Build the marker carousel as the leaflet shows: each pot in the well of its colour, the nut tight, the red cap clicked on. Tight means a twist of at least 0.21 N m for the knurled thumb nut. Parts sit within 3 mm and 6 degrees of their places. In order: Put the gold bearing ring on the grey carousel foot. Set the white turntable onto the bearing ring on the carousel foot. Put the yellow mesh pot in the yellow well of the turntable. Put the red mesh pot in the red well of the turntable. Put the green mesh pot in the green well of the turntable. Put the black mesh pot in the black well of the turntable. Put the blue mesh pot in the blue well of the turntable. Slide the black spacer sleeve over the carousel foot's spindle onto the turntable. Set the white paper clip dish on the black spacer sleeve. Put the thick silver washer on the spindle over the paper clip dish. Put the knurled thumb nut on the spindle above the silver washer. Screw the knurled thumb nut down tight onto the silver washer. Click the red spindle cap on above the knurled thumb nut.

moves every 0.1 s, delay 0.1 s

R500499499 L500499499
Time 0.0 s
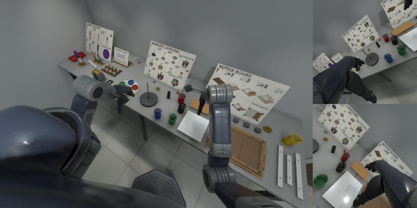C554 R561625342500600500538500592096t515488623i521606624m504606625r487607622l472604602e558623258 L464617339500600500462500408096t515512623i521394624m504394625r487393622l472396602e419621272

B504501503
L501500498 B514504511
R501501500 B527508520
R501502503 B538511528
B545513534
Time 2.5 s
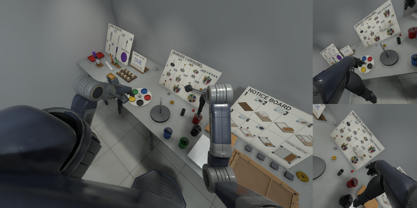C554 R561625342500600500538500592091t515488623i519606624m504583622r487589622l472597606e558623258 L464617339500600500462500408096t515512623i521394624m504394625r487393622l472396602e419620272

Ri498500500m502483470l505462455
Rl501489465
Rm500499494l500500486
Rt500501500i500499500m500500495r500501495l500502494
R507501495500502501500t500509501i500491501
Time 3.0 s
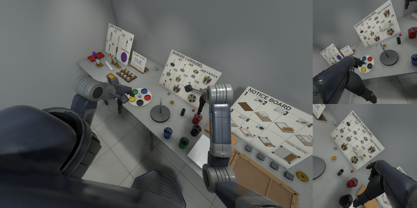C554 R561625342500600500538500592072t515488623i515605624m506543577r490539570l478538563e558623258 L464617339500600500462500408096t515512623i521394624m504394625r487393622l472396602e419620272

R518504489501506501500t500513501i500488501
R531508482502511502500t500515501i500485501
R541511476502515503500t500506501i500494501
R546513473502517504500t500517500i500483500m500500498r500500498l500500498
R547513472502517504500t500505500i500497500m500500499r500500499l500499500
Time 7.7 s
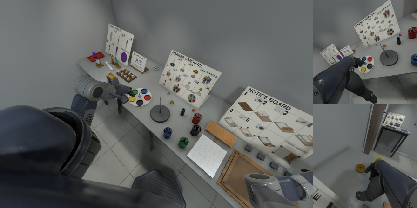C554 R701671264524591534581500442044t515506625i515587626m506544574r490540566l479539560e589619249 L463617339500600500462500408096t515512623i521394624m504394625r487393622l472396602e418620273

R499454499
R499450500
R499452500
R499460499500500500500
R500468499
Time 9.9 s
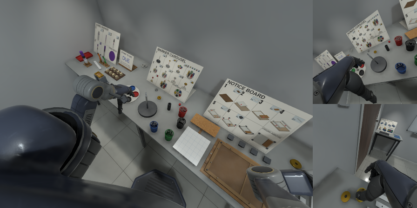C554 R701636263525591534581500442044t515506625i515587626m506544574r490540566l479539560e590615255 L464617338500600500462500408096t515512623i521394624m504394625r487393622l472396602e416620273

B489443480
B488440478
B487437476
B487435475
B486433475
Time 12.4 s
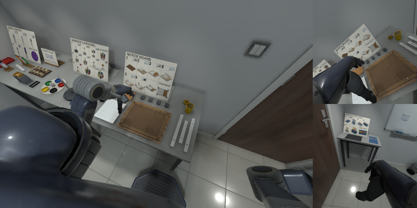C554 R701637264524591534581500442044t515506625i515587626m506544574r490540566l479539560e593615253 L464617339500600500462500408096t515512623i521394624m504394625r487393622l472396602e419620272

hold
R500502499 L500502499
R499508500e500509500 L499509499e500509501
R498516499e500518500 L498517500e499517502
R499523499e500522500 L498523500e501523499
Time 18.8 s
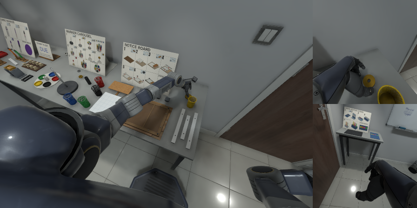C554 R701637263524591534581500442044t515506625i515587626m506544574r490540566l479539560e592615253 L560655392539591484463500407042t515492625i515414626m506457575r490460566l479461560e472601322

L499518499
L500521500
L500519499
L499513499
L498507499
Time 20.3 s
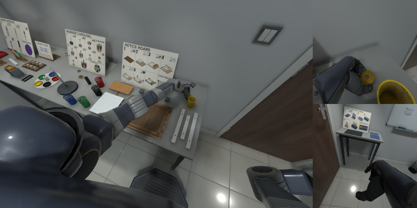C554 R701637263524591534581500442044t515506625i515587626m506544574r490540566l479539560e592615253 L561666392539591484463500407028t517484624i516425625m506456572r490460563l479461557e478601320

Lt500481497i502517497m500500497r500500497l500500498
Lm500500497l500500498
L497499498m500500497r500500497l500500498
L496489498
L494477498i502518496m500500497r499499498l500499498e483500505
L488464495e472501506
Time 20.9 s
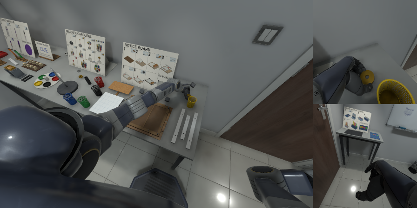C554 R701637263524591534581500442044t515506625i515587626m506544574r490540566l479539560e592615253 L560665392539591484463500407026t516482624i516425625m506456566r491460558l479460553e476602320

L480457492
L475455490m500499499r500499499l500499499
L475457490
L478464491
L482472493r500498499
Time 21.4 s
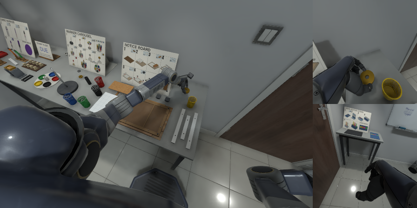C554 R701637263524591534581500442044t515506625i515587626m506544574r490540566l479539560e592615253 L551643388539591485463501407027t516482624i516425625m506456563r490459556l478458551e460604321

L487480495
L492488497
L496494499
hold
L499498499
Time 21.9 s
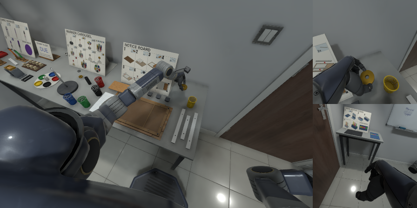C554 R701637263524591534581500442044t515506625i515587626m506544574r490540566l479539560e592615253 L545634386539591484463500407027t516482624i516425625m506455563r490457556l478458551e454605321

hold
hold
B501504501
B502510504
B503518506
B504525508
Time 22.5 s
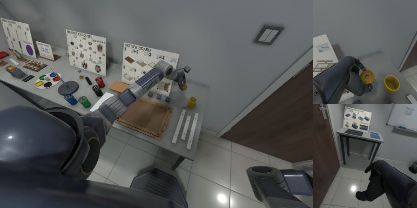C554 R701637264524591534581501442044t515506625i515587626m506544574r490540566l479539560e591615254 L544634386539591484463500407027t516482624i516425625m506455563r490457556l478458551e453604322

B505532511
R497498500 B506538513
B508544515
B509549517
B509554519
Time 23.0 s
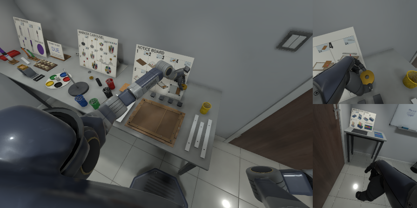C554 R701637264524591534581500442044t515506625i515587626m506544574r490540566l479539560e591615254 L544634386539591484463500407027t516482624i516425625m506455563r490457556l478458551e454605321

B509559520
B510563522
B510566523
B511568524
Lt502482496 B511569524
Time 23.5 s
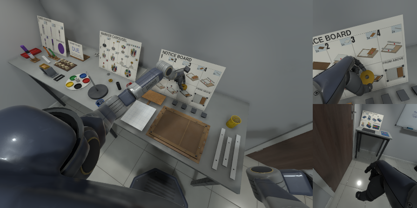C554 R701637263524591534581500442044t515506625i515587626m506544574r490540566l479539560e588615256 L544634386539591484463500407027t516482624i516425625m506455563r490457556l478458551e450605323

B511570524
L499499499 B511571524
B511570524
B511568524
B511566523
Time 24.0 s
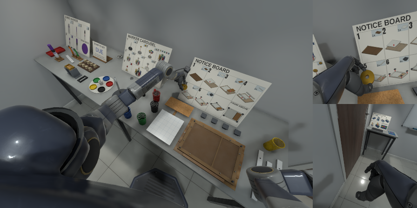C554 R701637263524591534581500442044t515506625i515587626m506544574r490540566l479539560e592615253 L545634386539591484463500407027t517482624i516425625m506455563r490457556l478458551e454604321

B510563522
B509559520
B509554519
B508550517
B507544515
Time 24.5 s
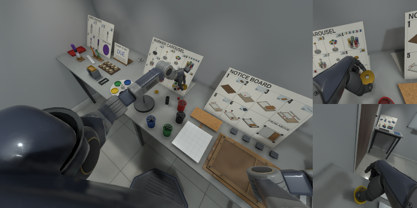C554 R701636263525591534581500442044t515506625i515587626m506544574r490540566l479539560e592615253 L545634386539591484463500407027t517482624i516425625m506455563r490457556l478458551e455604320

B507538513
B506532511
B504526509
B503518507
B502511504
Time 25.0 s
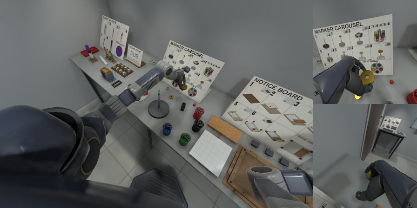C554 R701637263525591534581500442044t515506625i515587626m506544574r490540566l479539560e592615252 L545634386539591484463500407027t517482624i516425625m506455563r490457556l478458551e455604320

hold
hold
hold
hold
hold
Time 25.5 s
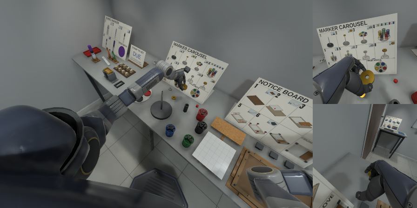C554 R701637263524591534581500442044t515506625i515587626m506544574r490540566l479539560e592615253 L545634386539591484463500407027t517482624i516425625m506455563r490457556l478458551e454605321

L498497500
L498487499
L496476497500501500500
L487467494500503500500
L477463490500505500500
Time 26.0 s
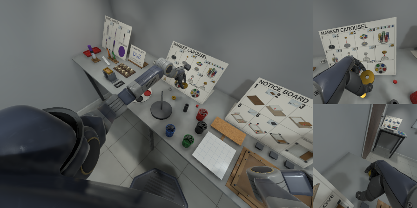C554 R701637263524591534581500442044t515506625i515587626m506544574r490540566l479539560e592615253 L544629386539591484462500407027t517482624i516425625m506455563r490457556l478458551e454603322

L465469485500508500500
L458478482500510500500e470502493
L455485480499512500500e469504490
L454488480499512500500e472505488
L454490479499512500500e474505486
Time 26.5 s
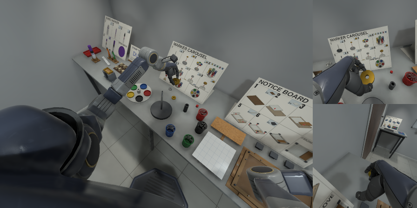C554 R701637263524591534581500442044t515506625i515587626m506544574r490540566l479539560e592615253 L526615378536591479449501414027t517482624i516425625m506455563r490457556l478458551e441603320

L455491479499512500500e476504486
L461494482499510500500e480504487
L469498487499508500500
L482503492499505500500
L492506496t499482496
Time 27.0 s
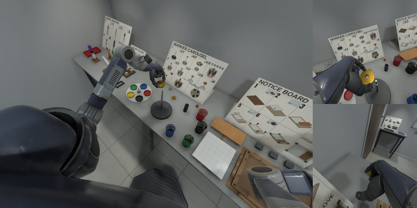C554 R701637263524591534581500442044t515506625i515587626m506544574r490540566l479539560e592615253 L505611368532591472434500425027t517482624i516425625m506455563r490457556l478458551e429606312

L498505498500501500500
hold
L499500499
Lt501482496
hold
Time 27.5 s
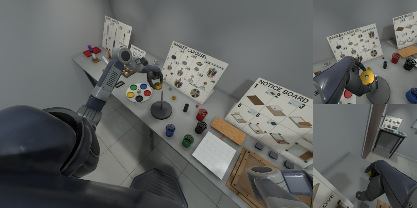C554 R701637263524591534581500442044t515506625i515587626m506544574r490540566l479539560e592615253 L503613367531591471432500426027t515482624i516425625m506455563r490457556l478458551e429607310

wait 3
L500499499t502482497i501518496
hold
L500500499
hold
hold
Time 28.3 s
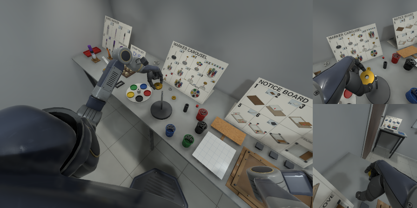C554 R701637263524591534581500442044t515506625i515587626m506544574r490540566l479539560e592615253 L503613367531591471432500426027t517482624i514425625m506455563r490457556l478458551e429608310

L504500495500500499500
L509500490
L512501487501500498500
L512501487
L508502490501500499500
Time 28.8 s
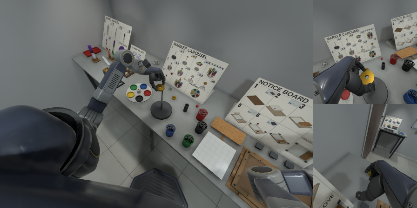C554 R701637263524591534581500442044t515506625i515587626m506544574r490540566l479539560e592615253 L507614364533590472432502426027t517482624i514425625m506455563r490457556l478458551e430610309

L503504495
L500504498
hold
hold
Lt500482496
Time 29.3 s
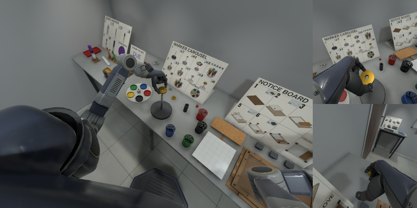C554 R701637263524591534581500442044t515506625i515587626m506544574r490540566l479539560e592615253 L509616362533590473432503426027t517482624i514425625m506455563r490457556l478458551e431612307

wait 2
L499505500
L499511500
L499516500
L499519499
L499517499t499482497e500505493
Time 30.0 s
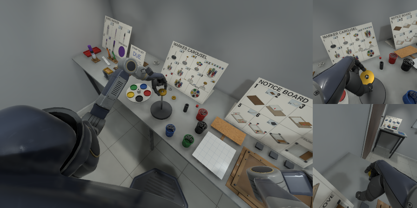C554 R701637263524591534581500442044t515506625i515587626m506544574r490540566l479539560e592615253 L509621362533590472432503427027t516482624i514425625m506455563r490457556l478458551e431614305

L499513499
L499510499
L500507499
hold
L499500500
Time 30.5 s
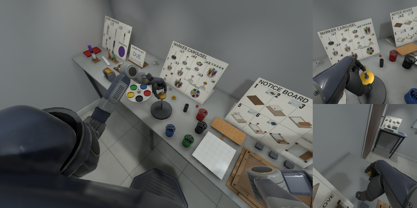C554 R701637263524591534581500442044t515506625i515587626m506544574r490540566l479539560e592615253 L509628362533590472432503426027t515482624i514425625m506455563r490457556l478458551e432616301

hold
hold
L499511499
L499525499
L499536499
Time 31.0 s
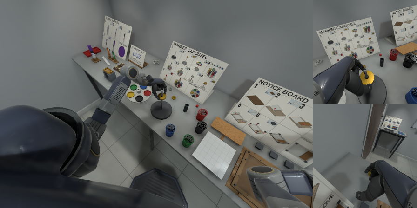C554 R701637263524591534581500442044t515506625i515587626m506544574r490540566l479539560e592615253 L509631362533590473432503427027t515482624i514425625m506455563r490457556l478458551e432617301

L499540499
L499542499e504508487
L499541499
L499538499
L499533499
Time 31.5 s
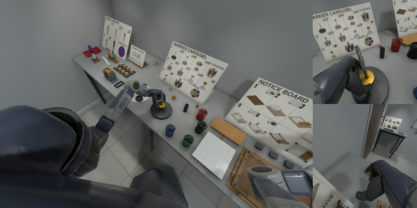C554 R701637263524591534581500442044t515506625i515587626m506544574r490540566l479539560e592615253 L509654362533590472432503427027t515482624i514425625m506455563r490457556l478458551e435623293

L499521499
L499509500
L500502500
hold
hold
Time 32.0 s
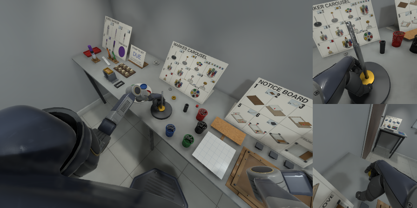C554 R701637264524591534581500442044t515506625i515587626m506544574r490540566l479539560e592615254 L509661362533590473432503427027t515483624i514425625m506455563r490457556l478458551e437624291

hold
L499501499499500500500t500490499i501509499
L499500499t500499500i500499500
Lt500502500i500499500
L500498499t500503500i500498500
L499497499t500504500i500497500
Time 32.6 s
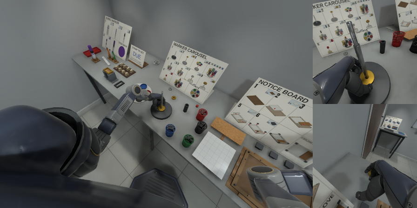C554 R701637264524591534581500442044t515506625i515587626m506544574r490540566l479539560e592615253 L509661362533590471432502427029t516484624i514423625m506455563r490457556l478458551e437624291

L499495499t500506500i500494500m500501503r500501502l500501501
L496488502i501495500m500500506r500504503l501503503
L493479505t500502500m500501507r500501505l500501504
L487467511m500500506r500501504l500501503
L481460517500499500500t500495500i500505500m500500506r500500507l501501506
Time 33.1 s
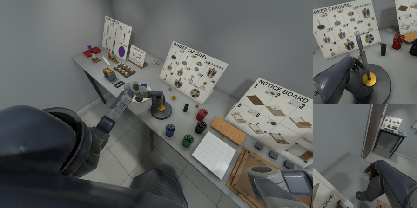C554 R701637263524591534581500442044t515506625i515587626m506544574r490540566l479539560e592615253 L507655364533590472432502427038t515490625i515417625m506456570r490459560l478460554e436623292

L473463525500497500500l501501505e485482522
L467472530500494500500t500495500i500505500m500500502e485482521
L463484533500491501500t500496500i500505500e488485516
L461495535499489501500t500496500i500505500e492487512
L460501536499487500500t500496500e494488511
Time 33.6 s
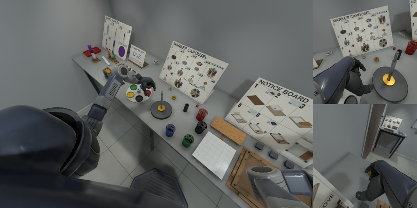C554 R701637263524591534581500442044t515506625i515587626m506544574r490540566l479539560e592615253 L491640380535590475441501420028t516483625i515424625m506456574r490460566l479461560e429615302

L461504536500487501500t500499500i500501500e495488511
L461507535500487501500t500493499i501507499m500500499r500500499l500500499e496488512
L463509534500487501500t499497500i500503500m500501500r499500500l501500500e497488513
L470513527500489501500t500491498i501509498m500500498r500500498l500500498
L479515518500493501500t499502500i499497500m500500501r500500501l500500501
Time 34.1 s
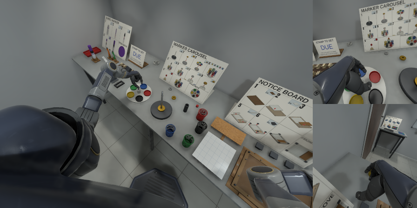C554 R701637263524591534581500442044t515506625i515587626m506544574r490540566l479539560e592615253 L470643399539590483462499408018t515477624i516430625m506457574r490460565l479461559e426608308

L489515508i499496501l500500501
L497511502501499500500t500505501
L500506499501499500500
hold
L500500499
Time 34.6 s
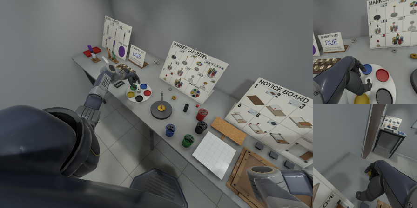C554 R701637263524591534581500442044t515506625i515587626m506544574r490540566l479539560e592615253 L466650403540590485466499406022t515479624i515427626m506457574r490460566l479461560e427607310

hold
hold
hold
L500505498
L500512498
L500519499
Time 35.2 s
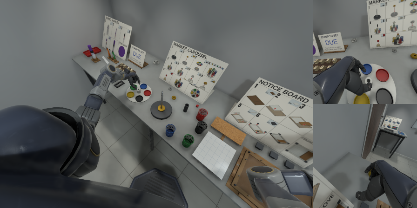C554 R701637263524591534581500442044t515506625i515587626m506544574r490540566l479539560e592615253 L467651403540591485466499406023t515480624i515427626m506457574r490460566l479461560e428608309

L500522499
L500517498
L500510499
L500504499501500501500
hold
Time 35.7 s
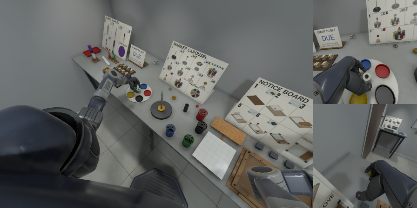C554 R701637263524591534581500442044t515506625i515587626m506544574r490540566l479539560e592615253 L467659403540590485466499406023t515480624i515427626m506457574r490460566l479461560e430609309

L499499499
hold
Lt500495500i500506500
Lt500494500
Li500507500
Lt500495500i500507500
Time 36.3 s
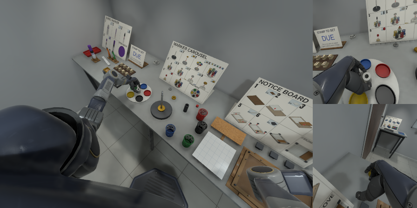C554 R701637263524591534581500442044t515506625i515587626m506544574r490540566l479539560e592615253 L467660403539591486466500406017t515476624i515431626m506457574r490460566l479461560e430609309

Lt500496500i501507500
Lt500501500
Lt501489497i502513496m500500499r500500499l500500499
Lt502477493i504523491m500500497r500500497l500500497
L500497499t503467487i505530486l501500497
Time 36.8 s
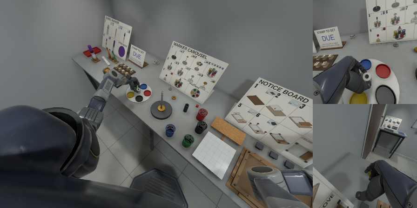C554 R701637263524591534581500442044t515506625i515587626m506544574r490540566l479539560e592615253 L467660403539591486466500406011t515474625i516438626m506457574r490460566l479461559e430609309

L500487499m500500497r500500497
L499473499t504467488i504530486m500500497r500500497l501499497
L499459499t506468488m500500497e489491503
L499450499m500500497r500500497l500500498e488487505
L500446499m500500497r500500497l500500498e489486507
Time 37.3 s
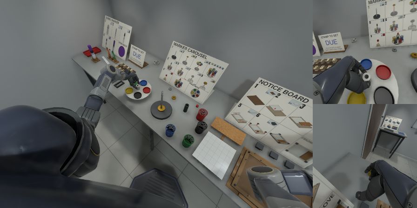C554 R701637263524591534581500442044t515506625i515587626m506544574r490540566l479539560e592615253 L467650403539591486466500406010t513473624i515438626m506456569r490460561l479460555e428608309

L501446498500501499500e491485509
L505448493500502499500m500500497r500499497l500499498e492485508
L511451488500503500500
L519457481499505500500
L526463475499507499500t506467487m500499498r500499499l500499499
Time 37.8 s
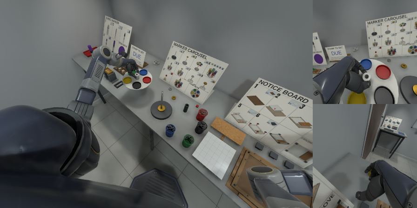C554 R701637263524591534581500442044t515506625i515587626m506544574r490540566l479539560e592615253 L469623400539591485464500407010t514473624i515438626m506456565r490459557l479460552e422601312

L532471469500509499500
L534478467500510500500e502501501
L535481466500510500500r499499499e503500503
L535481466500510500500e505499504
L535481466499509499500e507498506
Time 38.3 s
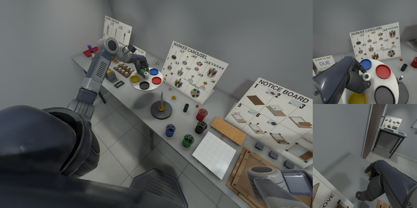C554 R701637263524591534581500442044t515506625i515587626m506544574r490540566l479539560e592615253 L486608384536591479450500414011t515473624i515438626m507455563r490458556l478459551e423601313

L535482466499509499500e508497507
L535485465500510500500e510498508
L534490466500510500500e511500507
L525503475500507499500e509506501
L514515486500504499500e506511494
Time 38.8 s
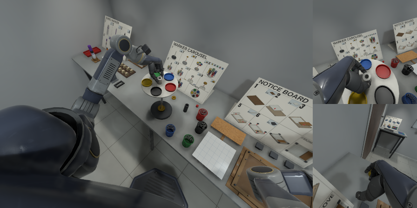C554 R701637263524591534581500442044t515506625i515587626m506544574r490540566l479539560e592615253 L505600366532591473435500424011t515473624i515438626m507455563r490458556l478459551e427600316

L504517494e503510493
L500512498
L498506500
hold
L499499499
